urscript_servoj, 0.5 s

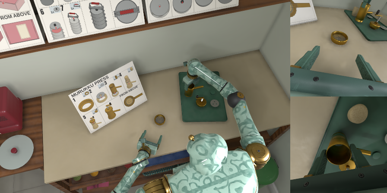R joints 95 20 -72 53 117 -121 -127, 657 -194 102, 1 1 -100, 34 -94 0, 54. L joints 10 52 -31 139 29 -41 -143, 445 134 51, 71 -59 -38, -64 -77 1, 88. Torso joints 246. Base. Camera -80 314 1467, 48 -14 -86, -33 -94 -3
servoj([1.6581, 0.3438, -1.2624, 0.9304, 2.0394, -2.1067, -2.2142]) # right
rq_move(129) # right
servoj([0.1825, 0.9153, -0.5423, 2.4186, 0.5031, -0.7119, -2.4905]) # left
rq_move(50) # left
set_torso([0.246])
set_base([0.000, 0.000, 0.0000])

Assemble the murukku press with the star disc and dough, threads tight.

servoj([1.6889, 0.2750, -1.2403, 1.1387, 2.1776, -2.2610, -2.3458]) # right
rq_move(157) # right
servoj([0.1816, 0.9152, -0.5421, 2.4190, 0.5021, -0.7118, -2.4905]) # left
